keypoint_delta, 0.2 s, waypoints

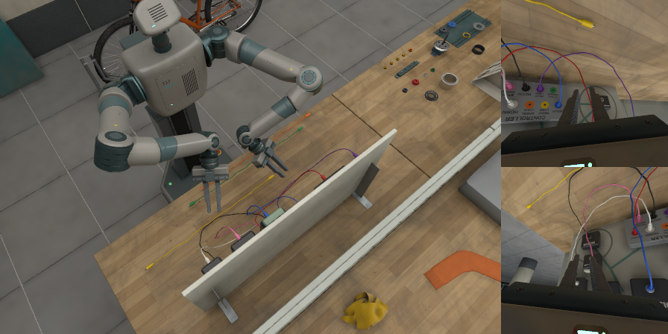R -169 1190 478, 4 71 -71, 100 0 6, 26. L 114 1349 715, 64 71 -29, 41 0 91, 26. Base. Camera 2341, -2 88 48, 100 3 0

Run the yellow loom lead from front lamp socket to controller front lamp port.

R459546479466500511465500493 L476513491503500538522500531 B500500500
